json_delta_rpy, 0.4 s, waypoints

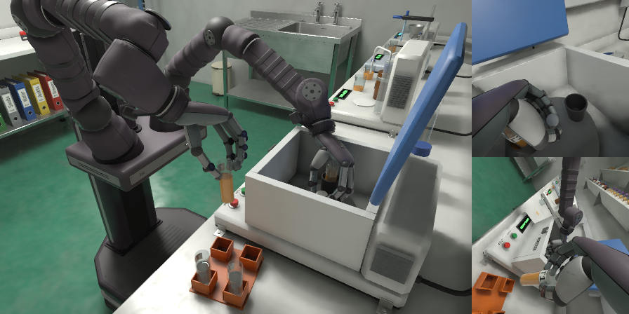R 630 -303 240, 45 -3 -89, 15 99 5, 22, tips 15 24 139, 21 62 141, 4 60 140, -12 56 136, -27 58 121. L 774 -102 96, -5 -40 -92, -99 16 -2, 21, tips 15 -24 139, 21 -59 140, 4 -61 140, -12 -56 136, -27 -59 121. Camera 930 -724 591, -46 71 -53, 84 54 -1

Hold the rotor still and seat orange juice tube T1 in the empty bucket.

{"right": {"position": {"x": 57.8, "y": 59.0, "z": 57.0}, "rotation": {"roll": 0.2, "pitch": -0.4, "yaw": -4.9}, "grip": 0.06, "thumb": {"thumb_x": 1.3, "thumb_y": 16.5, "thumb_z": -4.1}, "index": {"index_x": -0.9, "index_y": -10.7, "index_z": -3.4}, "middle": {"middle_x": 0.4, "middle_y": -5.9, "middle_z": -2.2}, "ring": {"ring_x": 0.0, "ring_y": -0.1, "ring_z": 0.0}}, "left": {"position": {"x": 0.9, "y": 0.0, "z": 0.6}, "rotation": {"roll": -0.1, "pitch": 0.0, "yaw": 0.0}, "grip": 0.05, "thumb": {"thumb_x": 0.1, "thumb_y": -13.2, "thumb_z": -3.1}, "index": {"index_x": -0.9, "index_y": 5.0, "index_z": -2.0}, "middle": {"middle_x": 0.0, "middle_y": 3.9, "middle_z": -1.9}, "ring": {"ring_x": 0.0, "ring_y": 0.1, "ring_z": 0.0}, "little": {"little_x": 0.0, "little_y": 0.1, "little_z": 0.0}}}
